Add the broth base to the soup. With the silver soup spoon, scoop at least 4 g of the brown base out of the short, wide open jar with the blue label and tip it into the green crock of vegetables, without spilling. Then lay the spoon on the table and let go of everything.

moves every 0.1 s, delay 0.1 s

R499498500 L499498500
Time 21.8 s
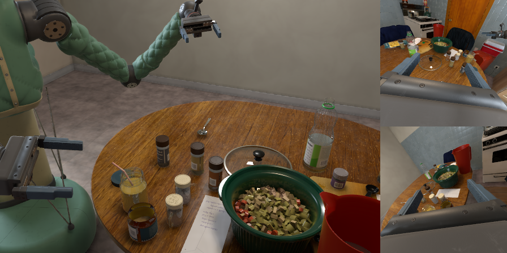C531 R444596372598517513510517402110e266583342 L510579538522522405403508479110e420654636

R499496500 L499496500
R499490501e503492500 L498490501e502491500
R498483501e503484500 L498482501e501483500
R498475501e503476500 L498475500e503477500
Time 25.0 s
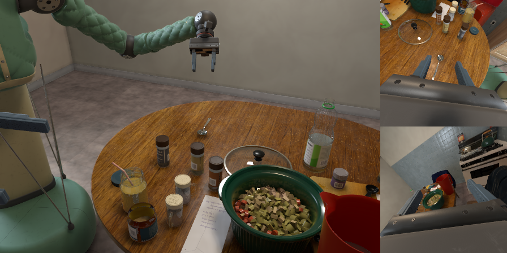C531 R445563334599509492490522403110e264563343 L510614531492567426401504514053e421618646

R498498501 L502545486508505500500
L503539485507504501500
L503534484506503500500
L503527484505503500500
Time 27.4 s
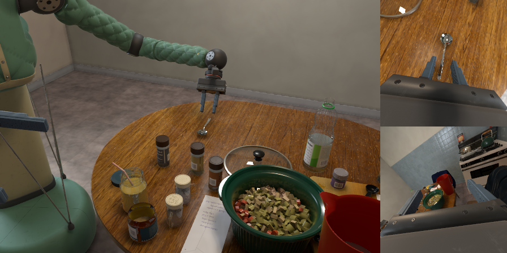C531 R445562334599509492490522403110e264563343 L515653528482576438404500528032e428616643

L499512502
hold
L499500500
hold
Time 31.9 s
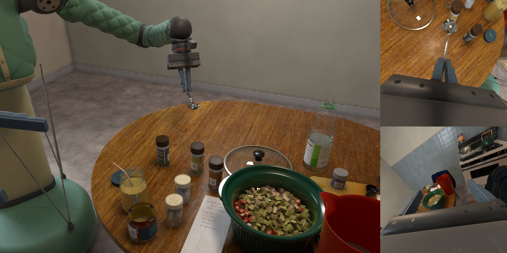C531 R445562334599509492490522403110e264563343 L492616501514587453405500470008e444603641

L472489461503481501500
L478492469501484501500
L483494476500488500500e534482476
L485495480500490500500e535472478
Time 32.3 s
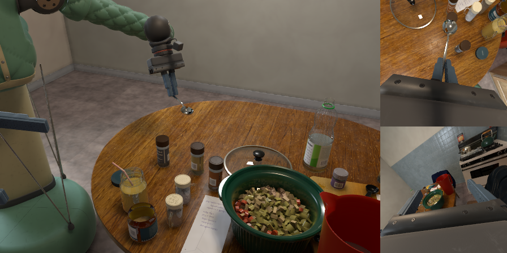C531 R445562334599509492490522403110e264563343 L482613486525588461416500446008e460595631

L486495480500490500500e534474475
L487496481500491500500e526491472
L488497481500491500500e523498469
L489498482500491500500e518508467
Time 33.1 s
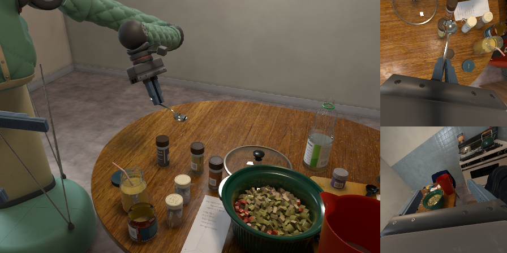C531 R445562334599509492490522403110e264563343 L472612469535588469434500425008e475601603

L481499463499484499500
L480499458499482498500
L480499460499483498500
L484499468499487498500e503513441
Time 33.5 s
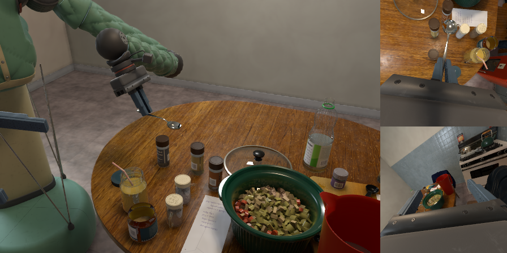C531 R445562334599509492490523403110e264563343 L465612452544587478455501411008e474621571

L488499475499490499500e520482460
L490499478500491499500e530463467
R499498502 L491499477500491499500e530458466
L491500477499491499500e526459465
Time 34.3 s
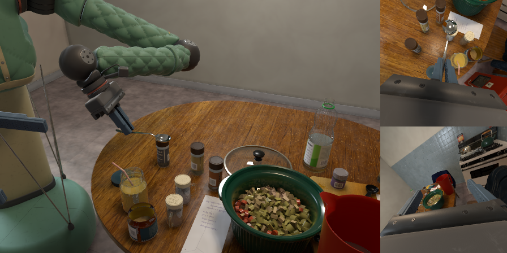C531 R445562334599508492490522403110e263563343 L456614430552585491482501402008e493591539

L490500470500489498500e508461448
L489500468499489498500e503463447
L489500464499488497500e499463443
L490499466499488497500e495468446
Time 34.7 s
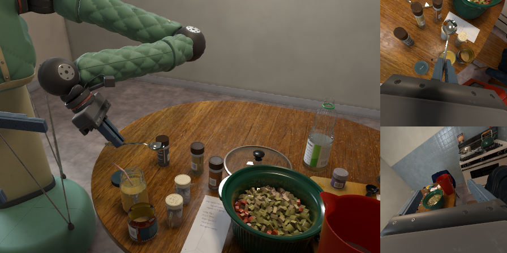C531 R444562334599508492490522403110e263563343 L452614415556583501500501400008e495574517

L491500473499490498500e493477457
R500498502 L493499480499493499500e493484467
L496498488500496499500e495491479
L499499495500498500500e496495487
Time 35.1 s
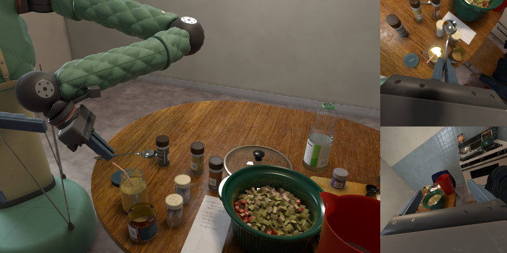C531 R444562334599508492490523403110e263563343 L449615406558581507512500401008e493566503

L499499498500499500500e499494493
Le499494494
hold
hold
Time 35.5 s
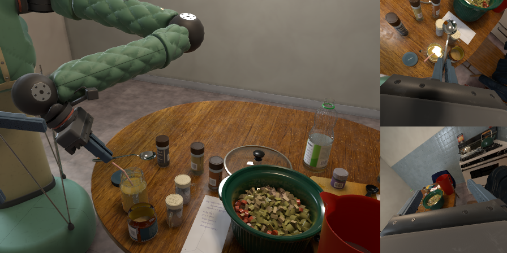C531 R444562334599508492490523403110e263563343 L449615405558581508512501401008e493563501

hold
hold
L501499502
L501499503
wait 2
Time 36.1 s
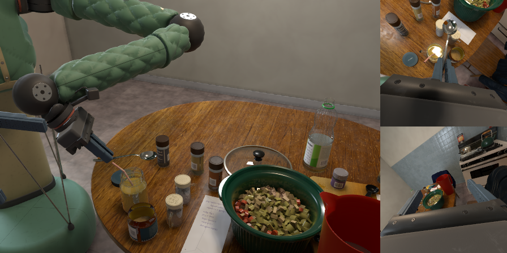C531 R444562334599508492490523403110e263563343 L449615406558581508512501401008e493563502

L500499501
hold
L500499499499500502500e499499498
L499498497499500505500e500495498
L498498493499501510500e502489500
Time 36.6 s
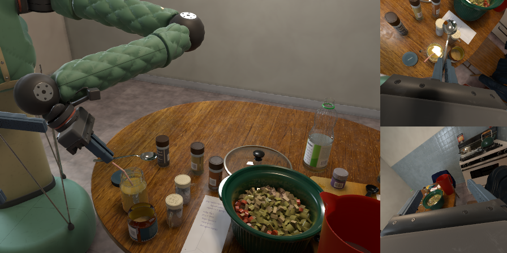C531 R444562334599508492490523403110e263563343 L450615405555583507512500401008e494562502

L497499490498502516500e504480502
L497499487498502520500e504483504
L498500486498501522500e503500508
L500500485497501523500e502510510
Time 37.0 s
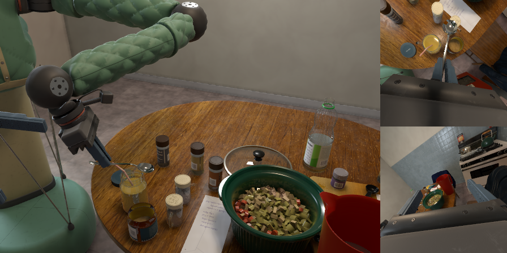C531 R444562334599508492490523403110e263563343 L448616399531595504510501401008e496556505

L501501486497502522500e501515510
L502502486497502521500
L504503486498502521500
L506506489498501521500
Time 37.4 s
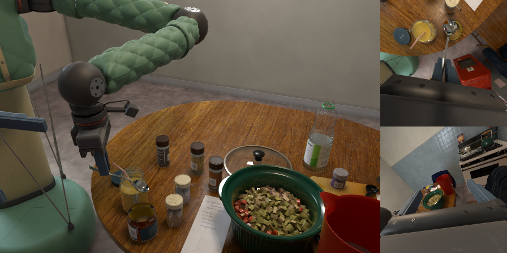C531 R444562334599508492490522403110e263563343 L449617392499600501507501400008e496562510

L506511493498501521500
L507516497498501520500
L508519499498500519500
L509521501499500518500
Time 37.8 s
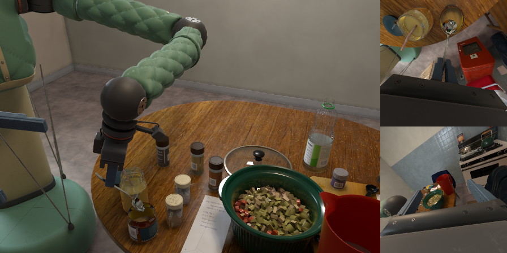C531 R444562334599508492490522403110e263563343 L453624390468595498506500400008e496571515

L509522502499500517500
L507520501499500513500
L504517501499500507500
L501513501500500500500
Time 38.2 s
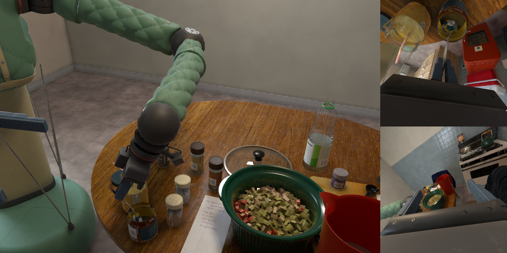C531 R445562334599509492490522403110e263563343 L456634390451587497506500400008e494579518

L500510501500500495500
L500507500500500490500
L501506501501500487500
L501506501501500486500
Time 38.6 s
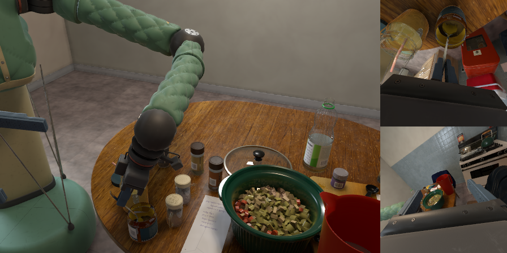C531 R444562334599508492490522403110e263563343 L456637390462592498505500400008e494578517

L502507501501500485500
L500505501501500485500
L497503500501500484500
L492500500501500483500
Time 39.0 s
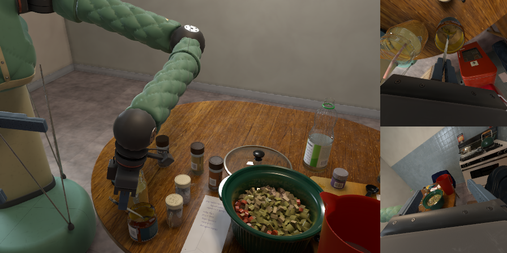C531 R445562334599508492490522403110e263563343 L456640390483599499506500400008e494575514

L489498500501500482500
L489498500501500481500
L489499500501500480500
L490501500501500481500
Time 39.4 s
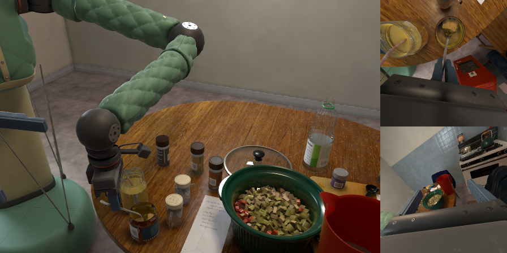C531 R444562334599508492490523403110e263563343 L452640390511599501506500400008e493571506

L491503501501500481500
L492503501501500481500e491495473
L494502501501500481500
L495499500501500481500
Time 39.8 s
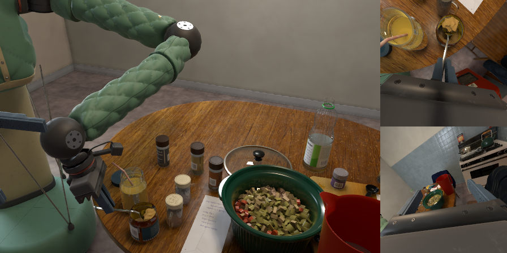C531 R444562334599508492490523403110e263563343 L449642390539592502506500400008e490568496

L497497501501500481500
L498493501501500481500
L497489501501500481500e488489472
L497489501501500484500e489481472
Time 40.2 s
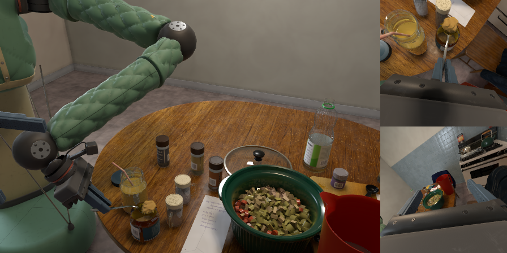C531 R444562334599508492490523403110e263563343 L448640390563578503506499400008e486565486

L498490501501500488500e491481477
L499492502501500493500e493487484
Le496495492
hold
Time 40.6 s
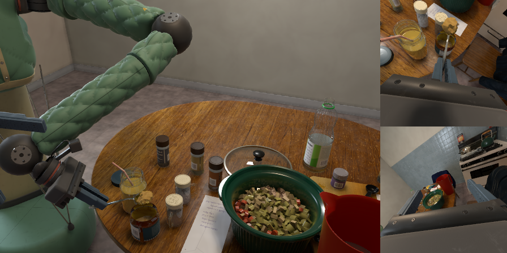C531 R444562334599508492490523403110e263563343 L447637390572569504505500400008e484558480

hold
hold
hold
hold
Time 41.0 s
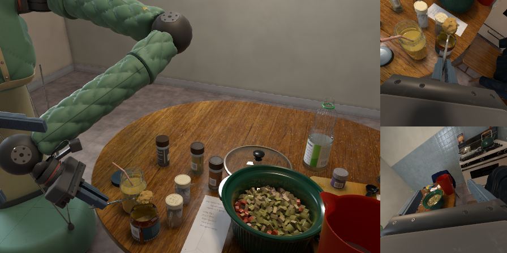C531 R444562334599508492490523403110e263563343 L447637390572570504505500400008e484558480

L500499500
hold
hold
hold
L502496501e499496497
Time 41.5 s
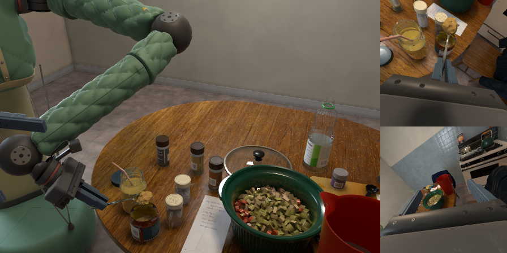C531 R444562334599508492490523403110e263563343 L447637389572570504505500400008e483558480

L505493502500501500500e500488497
L509489502500502500500e503479500
L514486504500503500500e506480506
L520481504499504501500e509484513
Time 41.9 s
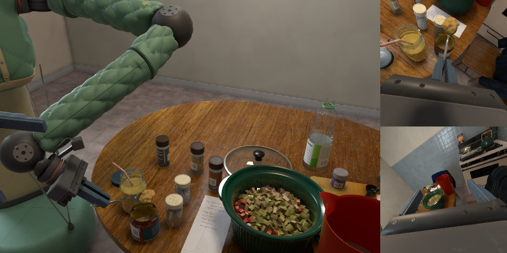C531 R444562334599508492490523403110e263563343 L450635390572570502503500400008e485549481

L525479505500505501500e511486518
L528479506500507501500e513485523
L530482507500508500500e513487525
L533486508500509500500e514488529
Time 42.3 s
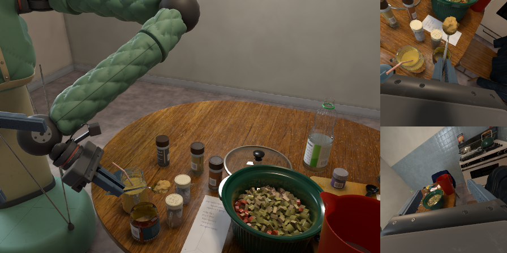C531 R444562334599508492490523403110e263563343 L461627392570571496494500400008e491542492

L534489508500511500500e513488530
L535493509500512500500e514492533
L538494510499513500500e513494537
L539496511499514500500e511495536
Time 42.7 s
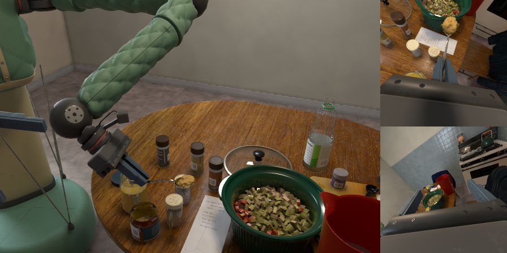C531 R444562334599508492490523403110e263563343 L476623395569571484478500403008e498537508

L539496510500514500500
L540496510500513500500
L539497509500513500500e508507538
L539496508499513500500e506508535
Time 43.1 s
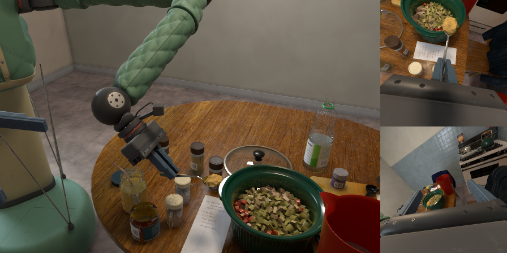C531 R444562334599508492490522403110e263563343 L493622399564571471458500409008e502535526

L536496507498511501500e505503532
L531495505496507505500e502501524
L525496502494503508500e502504519
Re506498499 L519497498492498512500e501507512
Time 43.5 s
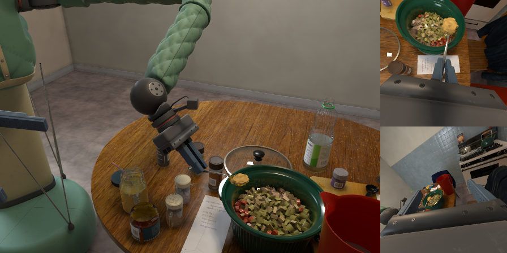C531 R445562334599509492490522403110e263563343 L508622401555573459446494416008e504536540

L514494494491494516500
L509497494490492519500
L508495492488490521500
L508494493488488521500e500509501
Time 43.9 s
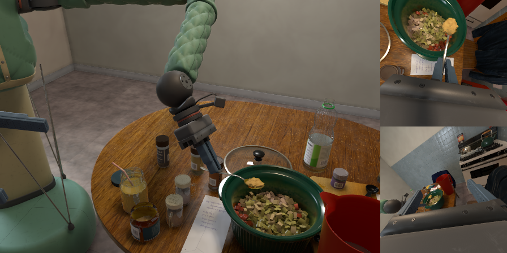C531 R445562334599509492490522403110e263563343 L514620398540579453459469414008e504539546

L508494494488488521500e500508500
L508492493488488522500e500510501
L509492494488488522500e500510501
L509490494488489521500
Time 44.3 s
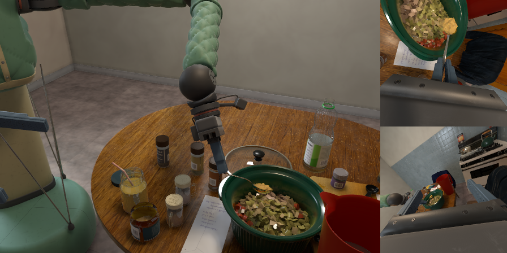C531 R445562334599509492490522403110e263563343 L518619395523580445489446417008e504541549

L508489496488489521500
L506488497488488521500
L506488497488488521500
L506488498488488521500
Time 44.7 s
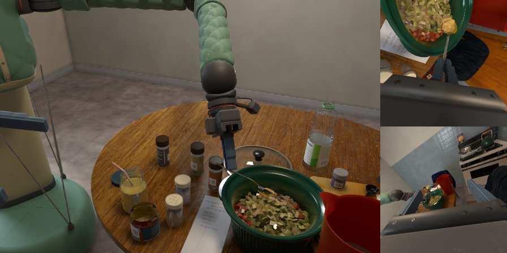C531 R445562334599509492490522403110e263563343 L522615393508575434522434428008e504545554

L507489499488488522500e499513503
L508489499488489522500e499514501
L509490500488489521500
L509491502488488520500
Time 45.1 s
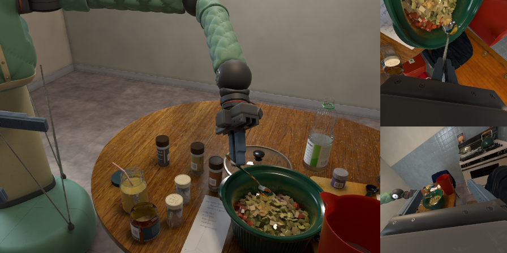C531 R445562334599509492490522403110e263563343 L526610393498563422555436446008e503550559

L509491502489489519500
L507493502490491517500
L505495502492493513500
L504497502495495509500
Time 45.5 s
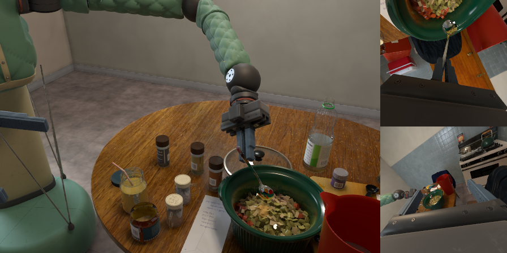C531 R445562334599509492490522403110e263563343 L530608394495550413578447466008e502556563

L502497501497497506500
hold
hold
hold
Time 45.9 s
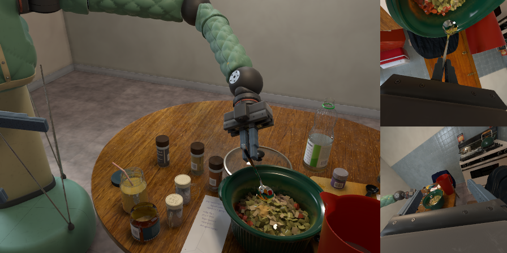C531 R445562334599509492490522403110e263563343 L531608394495546411583452471008e502558564

hold
hold
L497497500
hold
L498497500
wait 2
L496496503500501498500
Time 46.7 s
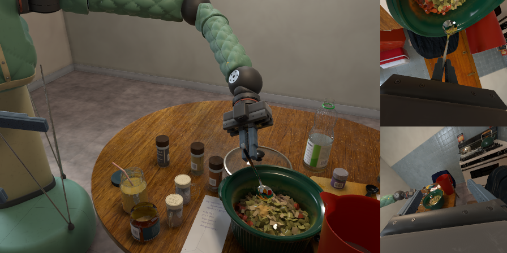C531 R445562334599509492490522403110e263563343 L531608394495546411583452471008e502558564

L494494507500503496500
L491491514501506492500
L488489520502508488500
L485486526503511485500
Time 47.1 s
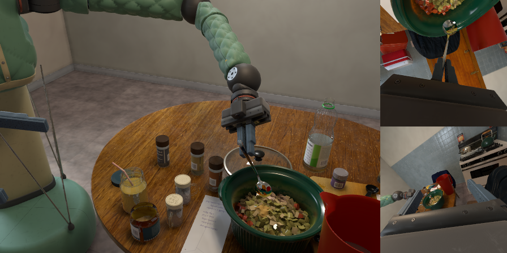C531 R445562334599509492490522403110e263563343 L529606398494547412576445465008e501556569

L483486532504514482500
L481489537504515480500
L481494540504516479500
L482500542505516479500
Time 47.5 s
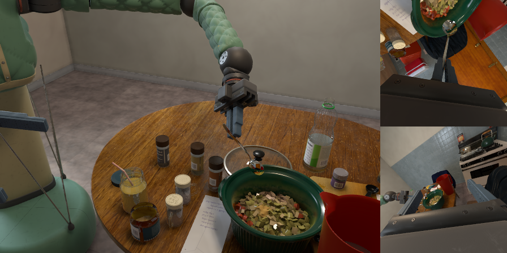C531 R445562334599509492490522403110e263563343 L522602412491554416550430449008e499552583

L483505544505516479500
L485509544504516479500
L486511545504516479500e491493526
L487512545504516479500
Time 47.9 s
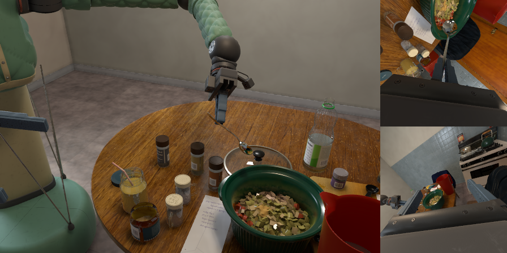C531 R445562334599509492490522403110e263562343 L515606434490564423507424436008e494548599

L488512545505515479500
L489513546505515479500
L490512547504516478500
L492511546504516479500
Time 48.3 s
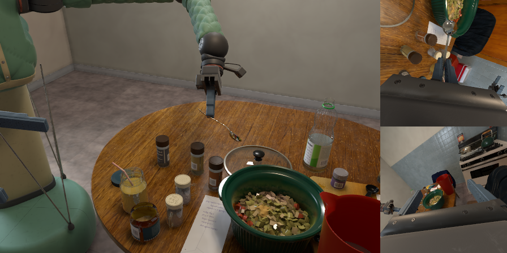C531 R445562334599509492490522403110e263562343 L511611451494570429473430433008e487544614

L494511546505516479500
L495510545505515479500
L496511545504515479500
L497512544504515480500
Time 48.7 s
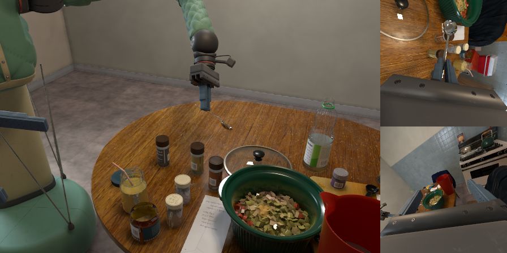C531 R445562334599509492490522403110e263562343 L509616471502575434439449440008e479539628

L497515545504515480500
L497520545504514481500e483494522
L498524543504513482500
L498529540503511485500
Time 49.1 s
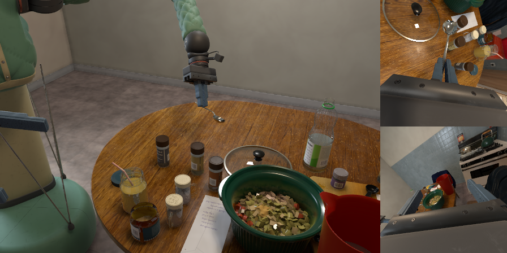C531 R445562334599509492490522403110e263562343 L508624490510577437416473454008e469535639

L497535540503510486500
L497538535502509488500
L498539529502507490500
L498538521502505493500
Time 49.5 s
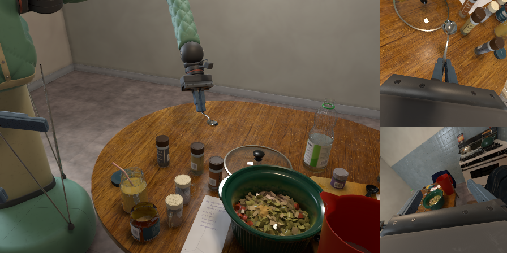C531 R445562334599509492490522403110e264562343 L508640506516577438406493466008e466532643

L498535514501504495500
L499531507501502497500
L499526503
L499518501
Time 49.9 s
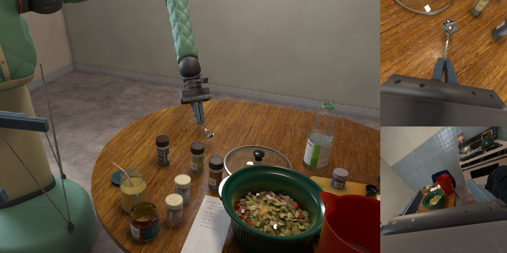C531 R445562334599509492490522403110e264562343 L508656511518577439404499471008e469535640

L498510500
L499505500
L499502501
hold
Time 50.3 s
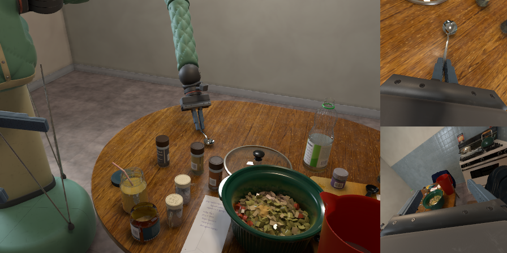C531 R445562334599509492490522403110e263562343 L508661511518577439404499471008e470537638

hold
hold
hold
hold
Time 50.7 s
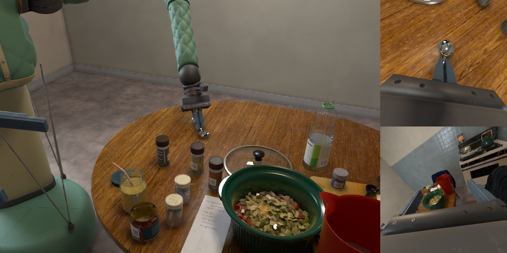C531 R445562334599509492490522403110e263562343 L508661512518577439404499470004e470537638

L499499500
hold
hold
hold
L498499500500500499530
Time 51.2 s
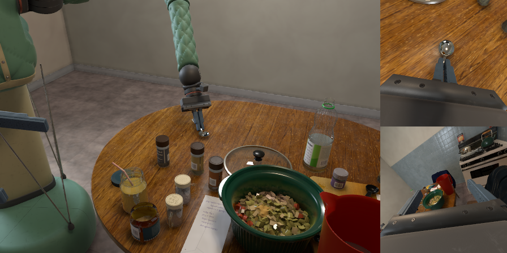C531 R445562334599509492490522403110e263562343 L508661512518577439404499470004e470537638

hold
hold
hold
hold
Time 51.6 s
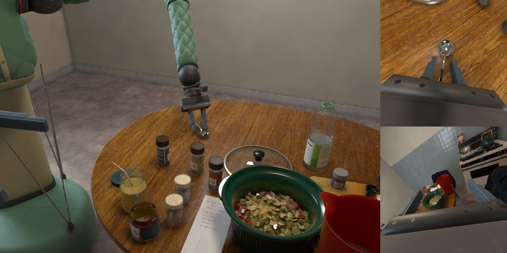C531 R445562334599509492490522403110e263562343 L508661512519577439404500470034e470537638

L499498500
L499496500
L499493500
L498488501499500500505
L498481502
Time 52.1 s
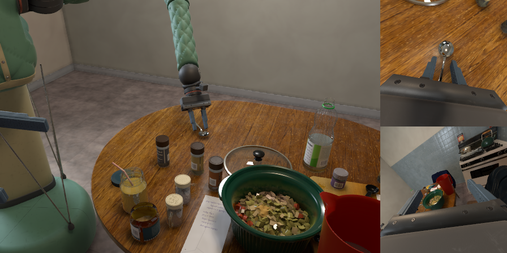C531 R445562334599509492490522403110e263562343 L508658512519577439404500470039e469536639

L497472505500500500507
L496464507e486486515
L495458511500500500507e481485518
L494454513
